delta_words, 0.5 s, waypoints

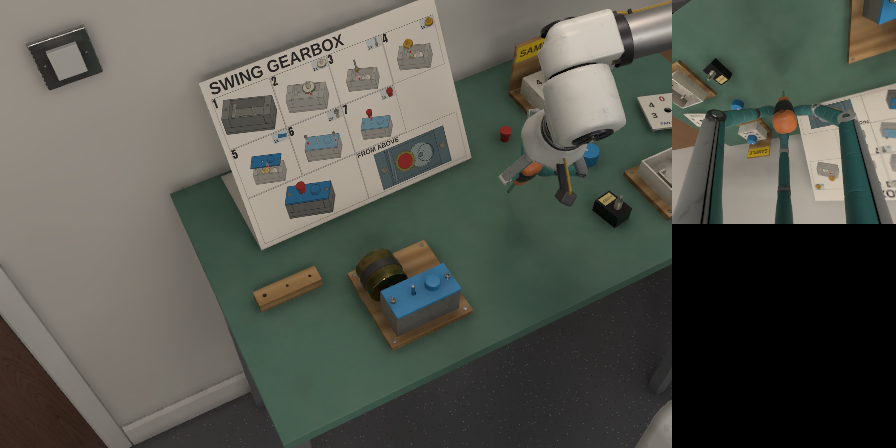R 229 884 778, -4 87 49, -90 -24 37, 26, tips 0 -22 199, 19 12 199, -12 8 197. Base. Camera 1055, -6 79 61, 100 7 0

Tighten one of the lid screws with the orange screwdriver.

R left 85 up 75 near 83 tipnear 20 ccw 2 tipright 2 close 16t500525491i470478486m525486489 B500500500
